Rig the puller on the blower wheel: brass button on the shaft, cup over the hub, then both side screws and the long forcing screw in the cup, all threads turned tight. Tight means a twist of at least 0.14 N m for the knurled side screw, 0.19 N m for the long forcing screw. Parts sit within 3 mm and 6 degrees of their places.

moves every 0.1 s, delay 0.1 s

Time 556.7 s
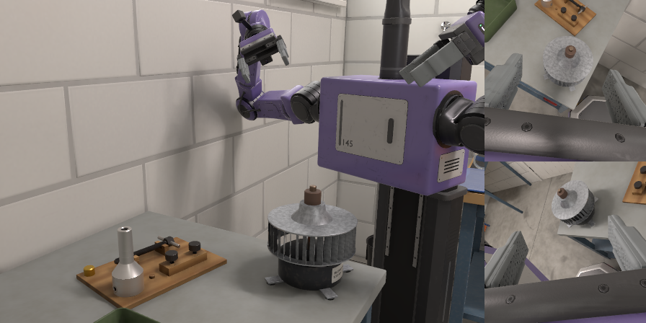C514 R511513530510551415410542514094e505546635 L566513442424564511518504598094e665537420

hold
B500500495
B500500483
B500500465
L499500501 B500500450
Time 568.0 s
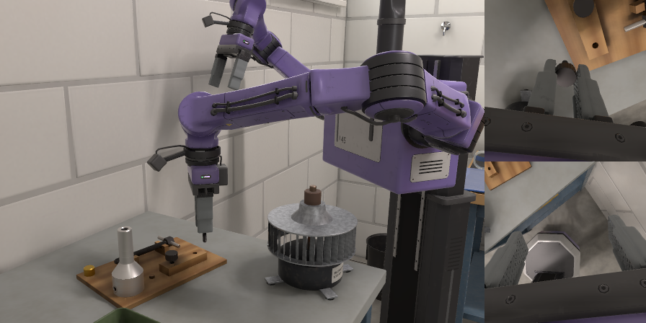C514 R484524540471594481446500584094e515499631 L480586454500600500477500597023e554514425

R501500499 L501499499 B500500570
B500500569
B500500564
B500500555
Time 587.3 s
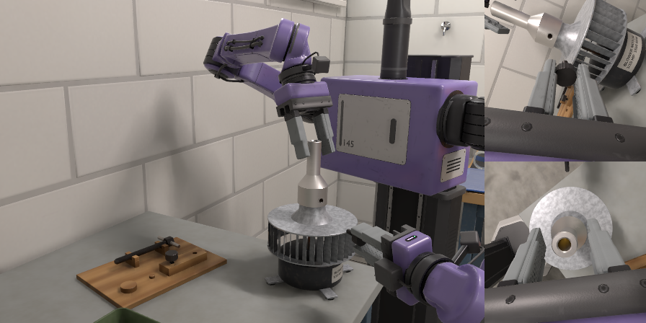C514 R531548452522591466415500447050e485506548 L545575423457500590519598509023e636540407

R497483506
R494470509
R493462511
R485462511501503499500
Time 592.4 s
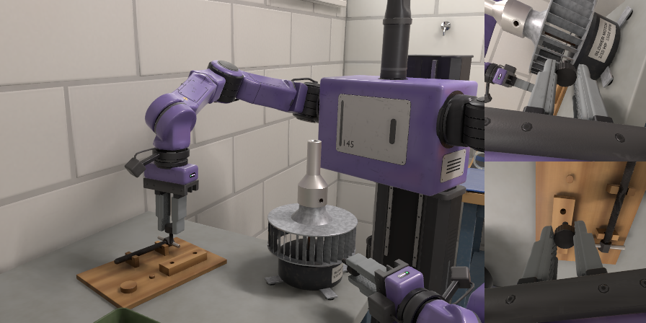C514 R462585457494600496408496538023e483519541 L544591425457499590519598510023e630546407

R506480519490444518500
R507481518490444518500
R507482517491446517500 L500500500
R507484516492451516500
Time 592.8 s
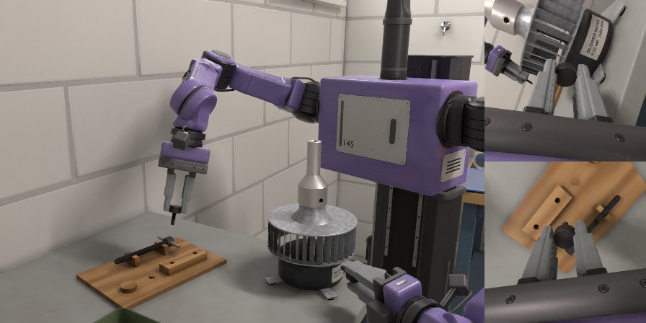C514 R463578464482595477406476477023e478514560 L544593426457500590519598509023e630547407

R506488511494466511500
R504494506497482506500
hold
hold
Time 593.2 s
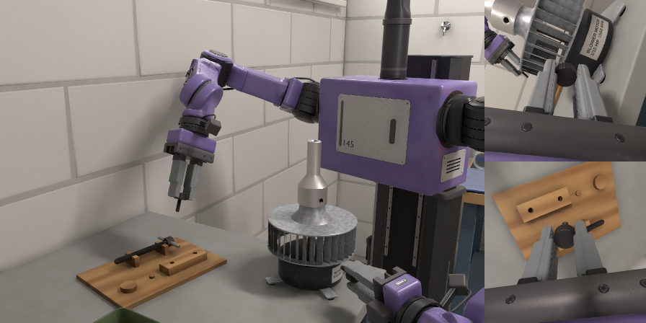C514 R465573468482590461429460442023e477514573 L544593426457500590519598509023e630547407

hold
hold
R500498501 L500498500
R500493500e500492500 L500493500e501493500
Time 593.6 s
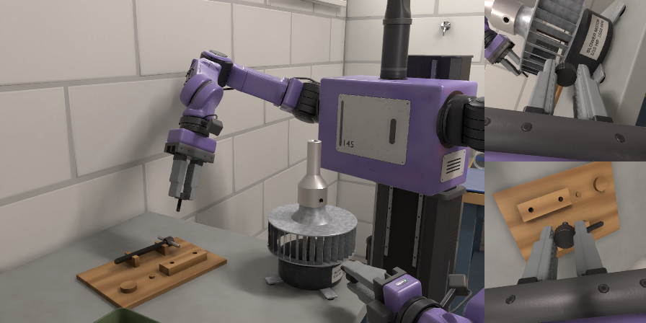C514 R465574468482590461430460441023e477514573 L544593426457500590519598509023e630547407

R500484500e500483500 L500485500e501485500
R500476500e500475499 L500476501e501476500
R500469501e501471500 L500470501e502471500
R500468501e501472500 L500468500e503471500
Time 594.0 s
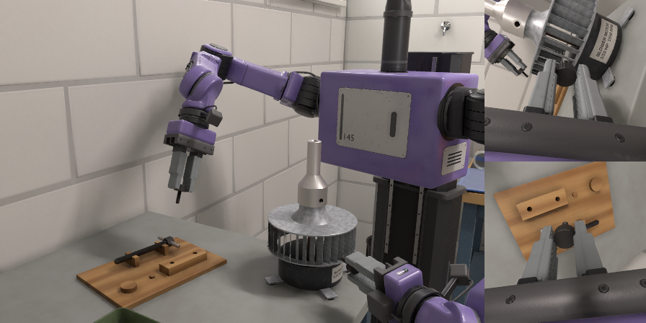C514 R465568468482590461430460441023e477510573 L544588426457500590519598509023e630543407

R500470500e501474500 L500471500e503473500
R500474500e500476500 L500475500e502476500
R500476500e500476500 L500476500e501476500
R500477500e500476500 L500477500e500476500
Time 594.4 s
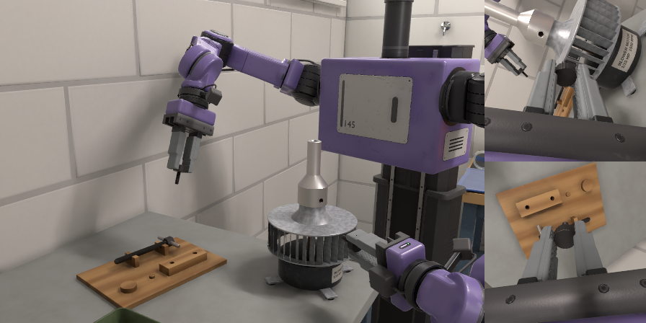C514 R465558468482590461430460441023e477500573 L544578426457500590519598509023e631533407

R500478500e500477500 L500477500e500476500
R500478500e500478500 L500478500e500477500
R500478500e500478500 L500478500e501477500
R500478500e499478500 L500478500e501478500
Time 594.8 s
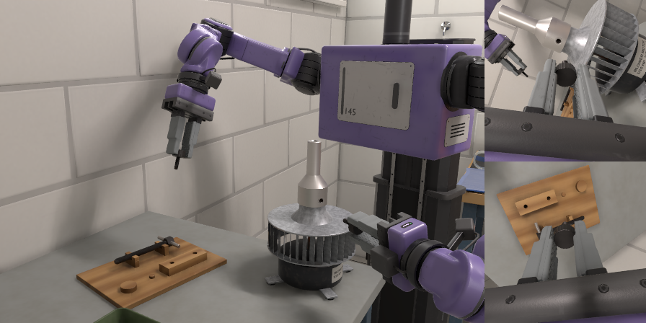C514 R465551468482590461430460441023e477493573 L544570425457500590519598509023e630525407

R500479500e499477500 L500479501e499477500
R500484500e499480500 L501484500e498480500
hold
L500497500
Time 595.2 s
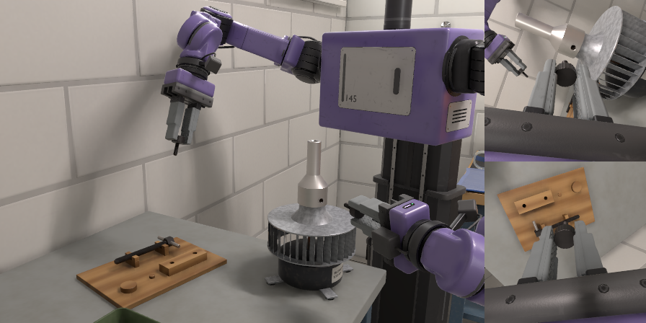C514 R465544468482590461430460441023e477485573 L544564426457500590519598509023e630518407

hold
hold
hold
R501499501
hold
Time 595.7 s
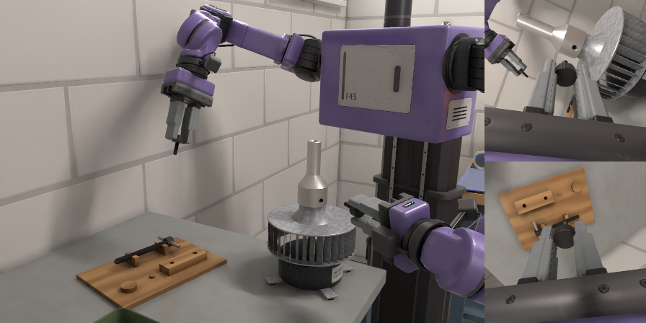C514 R465544468482590461430460441023e477484573 L544564425457500590519598509023e630517407

R502501500499494510500 L499501503
R505504500497485525500 L497502508500499500500
R508505500497477538500 L495503512
R510505501499474546500 L495503513
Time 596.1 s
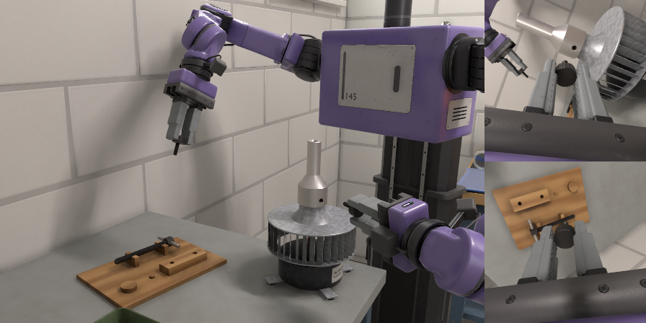C514 R466545468475587458438453437023e477483574 L543564426457500590519598509023e630517407

R511504501502475550500e506484490 L494503513
R512505500506476552500 L494504513
R514505499510475553500 L494504513
R516505499514473553500 L494504513
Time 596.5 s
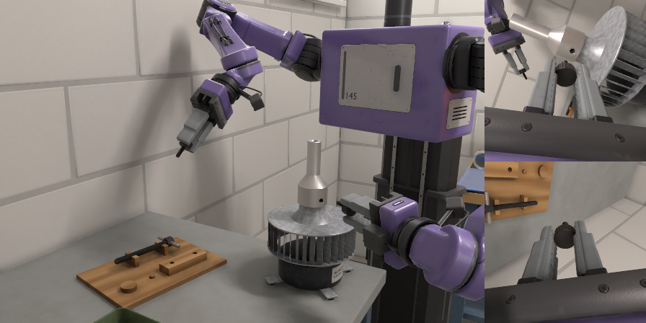C514 R469547468445565448492434425023e479478572 L541565431457500590519598509023e629517407

R518506499518469552500 L494503513
R520507498521467550500 L494503513e501506501
R520509498524464547500 L494503513e501507501
R521511497525461544500 L494504513e500508501
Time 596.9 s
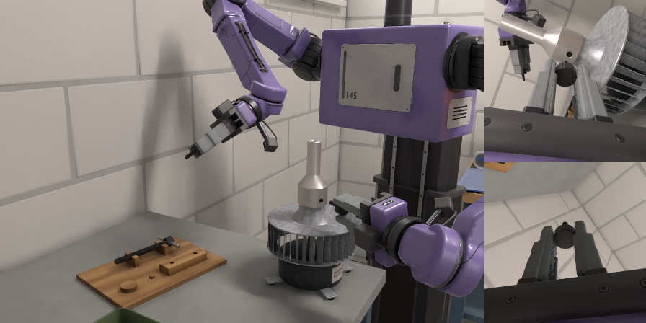C514 R475549468434538436553463424023e486469557 L539566435457500590519598509023e628518407

R521512497524458541500 L495503510e500505501
R522513497523456540500
R524513499520455540500e509493494
R526513500516454541500 L500500501
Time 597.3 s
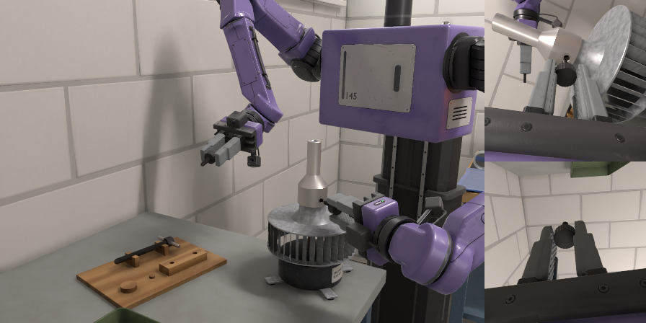C514 R482553467453529417588518456023e493463550 L537568439456500590519598509023e628520407

R529513502510454543500
R533513505504454544500
R538513508497456546500e490518491
R542513511490458547500
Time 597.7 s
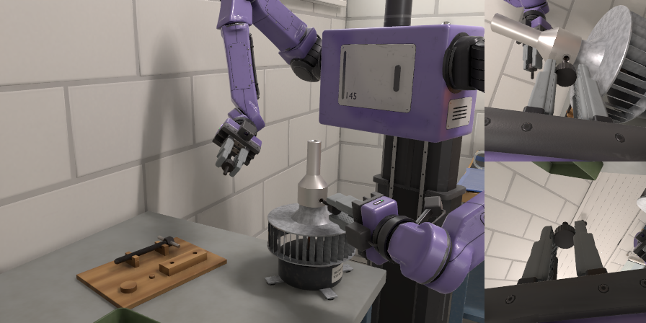C514 R491558467487527405576565508023e494463547 L537568439456500590519598509023e628520407

R546513515483462547500
R550512518477464547500
R551512516472469548500
R551512511469473548500
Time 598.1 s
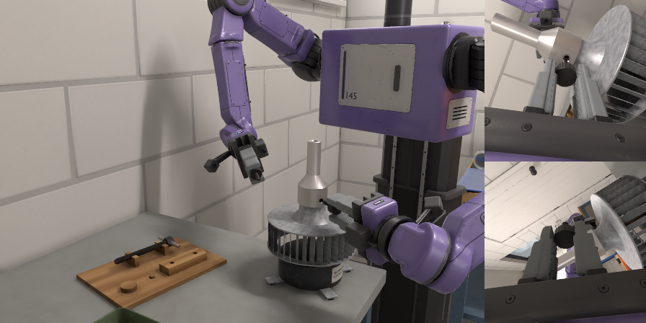C514 R506562472521515403522596519023e488473545 L537568439456500590519598509023e628520407

R543512499471481544500
R531510486477489538500
R518507483485495526500
R509504488
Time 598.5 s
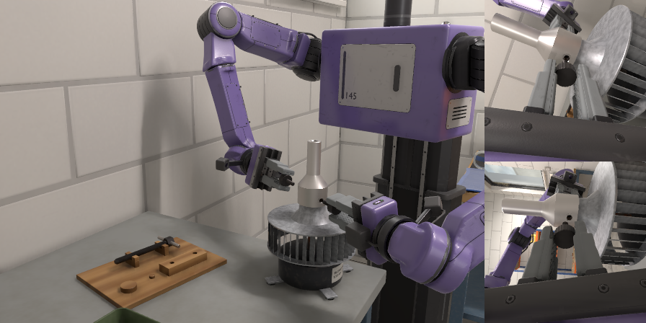C514 R520566473542501409469594486023e482487545 L537568439456500590519598509023e628520407

R503501495497500505500
hold
hold
hold
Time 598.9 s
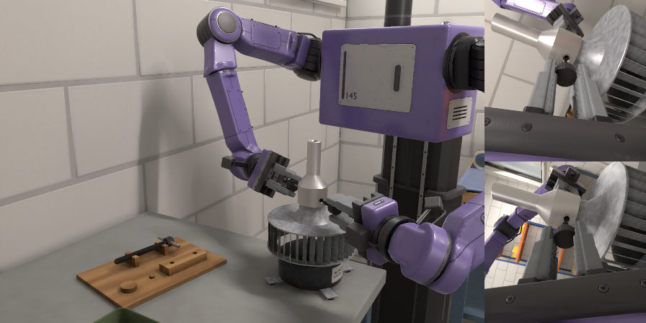C514 R523568469543500410458588480023e482489543 L537568439456500590519598509023e628520407

R500500496500498500500 L500500504500498500500
R501501492500496500500 L499500507500497500500e508503501
R502501490 L498500509e507504501
R503500491 L497500509e504506501
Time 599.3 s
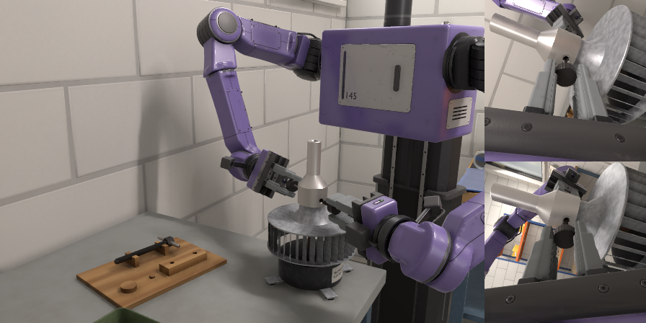C514 R523568468545500411458588479023e482489542 L537568440455500589519598509023e629520408

R503500491 L496500508e502504501
R504499493 L496500508
R503500495
hold
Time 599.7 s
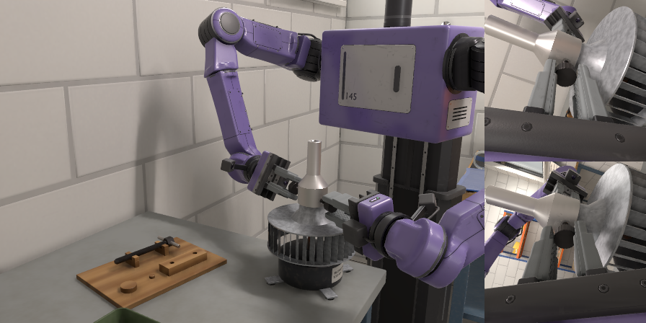C514 R524568465546500411459588478023e484489540 L536568443454500589519598510023e630522408

hold
hold
R500499500511500479506 L499499501490500520506
R500499500521500459500 L499499501479500541500
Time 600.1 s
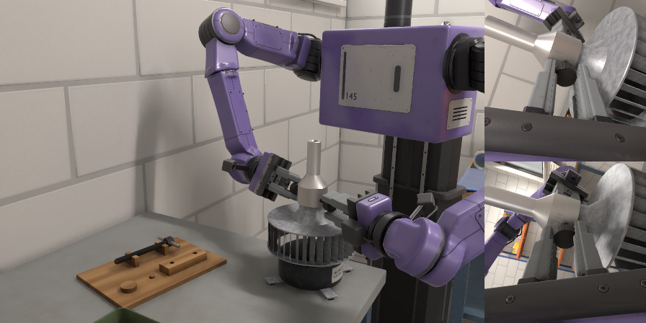C514 R524568465546500411458588478023e484490540 L536568443454500589519598510023e630522408

R500499500529500443500 L499499501472500556500
R500500500531500438500 L500499501469499561500
R500500500532500436500 L500499501469500562500
R500500500532500436500 L500500501469500562500
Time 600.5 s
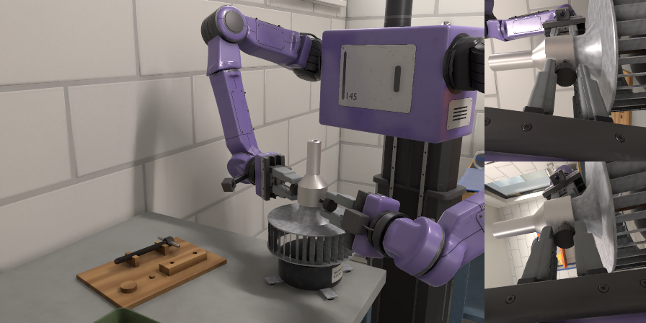C514 R524568465546500411511599506024e486488537 L536568443454500589466593482024e631524408

R500499500532500436500 L500500501469500563500
R500499500532500436500 L500500501469500563500
R500499500532500435500 L500499501469500563500e504512504
R500499499532500435500 L500499501468500562500
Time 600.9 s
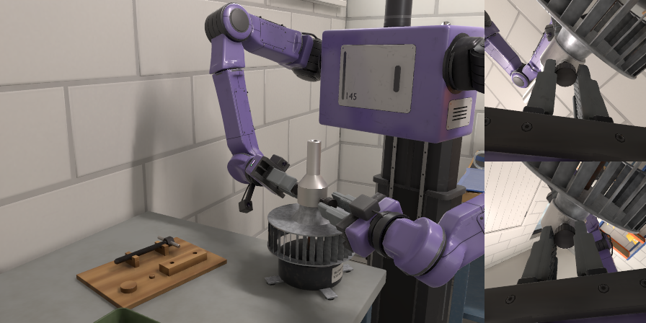C514 R524568465546500411573557538024e489487533 L536568443454500589417536457024e633527409

R500499499532500435500 L500499501468500562500
R500499499532500436500 L500500501468500562500
R500499500532500436500 L500500501469500562500
R500500500532500436500 L500500501469500562500
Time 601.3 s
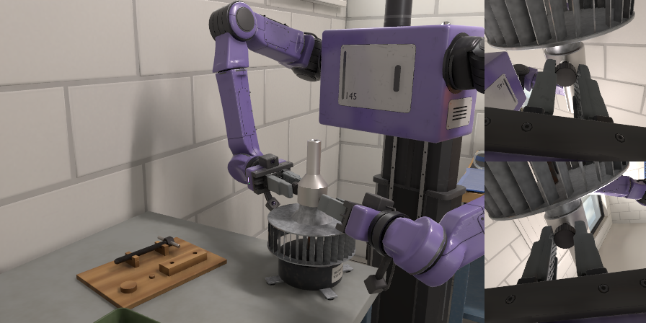C514 R524568465546500411586476544024e491486530 L536568443454500589420456459024e634530411

R500500500532500436500e512497488 L500500501468500562500
R500500500533500436500 L500500501468500562500
R500499500533500436500 L500499501468501563500
R500499500532500436500 L500499501469501562500e502511505
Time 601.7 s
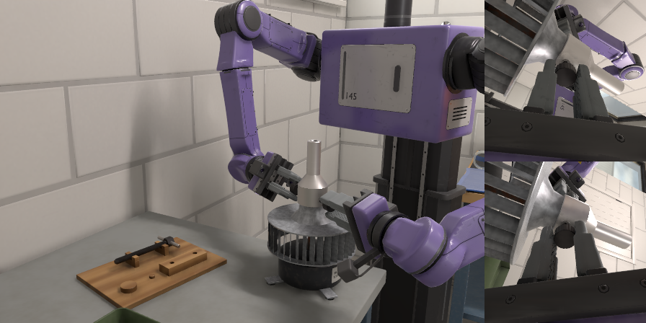C514 R524568465545500411542412521024e495485526 L536568443454500589473405486024e635533412

R500499500532500436500 L500499501468501562500
R500500500532500436500 L500500501469500562500
R500500500532500435500 L500500501469500563500
R500500500532500435500 L500500501469500563500
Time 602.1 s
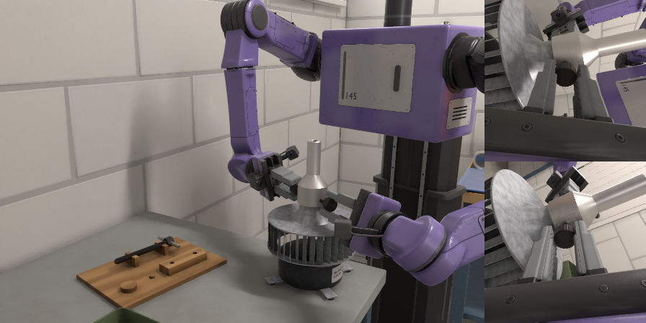C514 R524568465546501411470406484024e499484523 L536568443455501589543413523024e636536413

R500499500532501435500 L500499501469501563500
R500499500532501436500e499500501 L500499501469501562500
R500499499533500436500 L500499501469501562500
R500499500529500443500 L500500501472500556500
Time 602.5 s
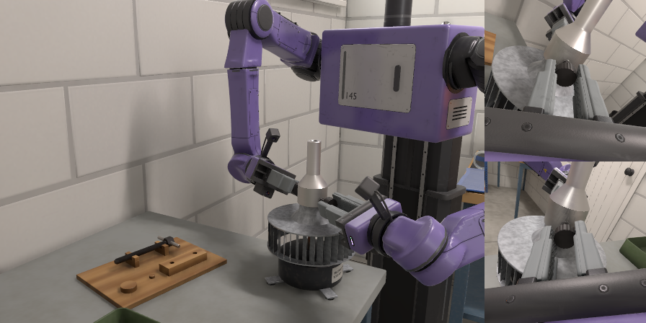C514 R524568465546501411418463457024e501484521 L536568443454501589586476544024e637539414

R500500500511500478500 L500499501490500521500
R500500500490500519510 L500500501510500481510
R500500500474500549507 L500499501526501450507
R500500500468500562500 L500500501532501437500e497494497
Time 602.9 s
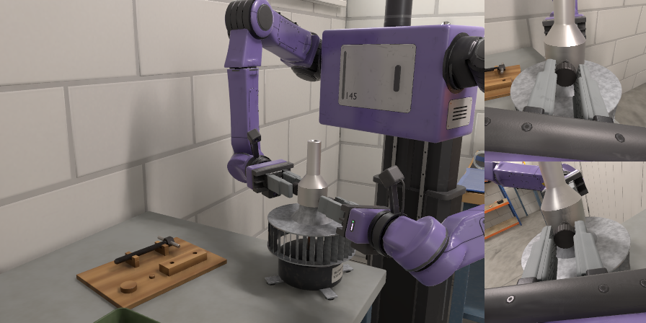C514 R524568465546501411411501454024e501484522 L536568443454500589588514545032e637540415

R500500500466500566500 L500500500534500434500
R500500500466500567500 L500500499534500433500
R500500500466500567500 L500500499533500433500
R500499500466500567500 L500499500533500433500
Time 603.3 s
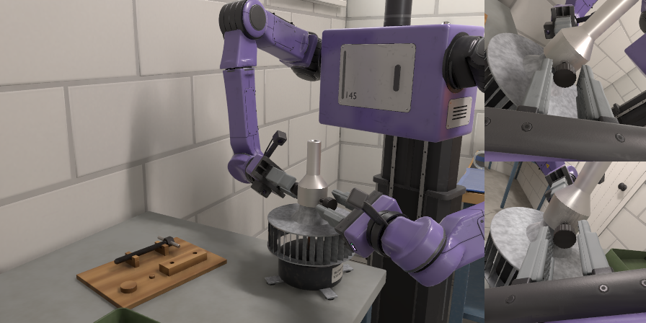C514 R524568464545501411440427469031e497484525 L536568444455500589568435534031e636538414

R500499500466500567500 L500500500533500433500
R500499501466500566500 L500500500534500433500
R500500501466500566500 L500500500534500434500
R500500500466500567500 L500500500534500434500
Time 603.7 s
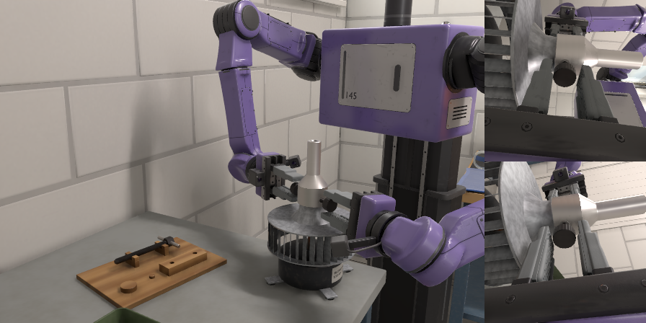C514 R524568464545500411512401506031e493485528 L536568444455500589499400500031e635534412

R500500500466500567500 L500500500534500433500e498493497
R500500500466500567500 L500500500534500433500
R500500500466500567500 L500500501534500433500
R500500500466500567500 L500499500534500434500
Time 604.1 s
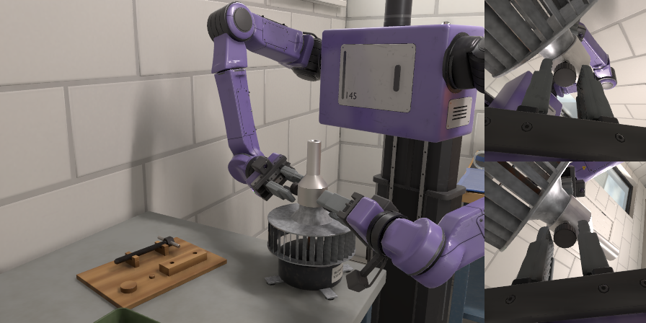C514 R524568464545499411575446538031e490487532 L536568444455499589431437464031e634531411

R500500501466500567500 L500500500533500433500
R500500501466500566500 L500500500533500433500
R500500501466500567500e494503508 L500500500534500433500
R500500500466500567500 L500500500534500434500
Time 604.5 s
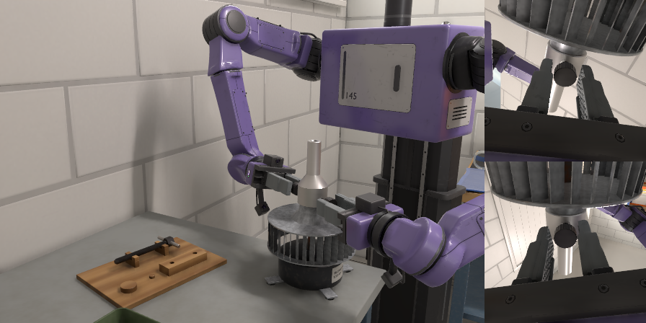C514 R525568465546499411585530543031e486488536 L536568444454500589413518455031e633528410

R500499500466500567500 L500500500534500434500e497494498
R500499500466500566500 L500500500534500434500
R500500500466501566500 L500500501534500433500
R500500500466501566500 L500499501534500433500e496493498
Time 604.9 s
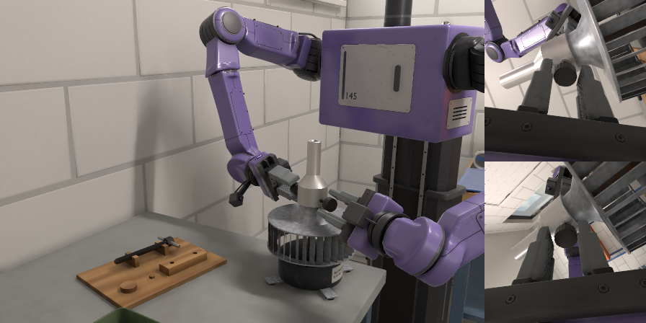C514 R524568464546500411533593517031e484489539 L536568443454500589456587477031e632525409

R500500500466500567500 L500500501534500433500
R500500500470500560500 L500500500531500441500
R500500500488500524500 L500500500512500477500
R500500500509500482490 L500500500491500518490e502505501
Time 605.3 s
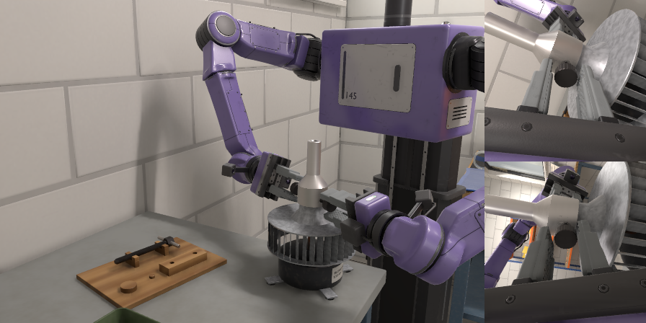C514 R524568464546500411460589479031e481492544 L536568444454501589530594515031e630522408

R500500501525500450500 L500500500475500550500
R500500500532500437500 L501500500468500562500
R500499500534500434500 L501499500466500566500
R500499500534500433496 L500499500466500567500
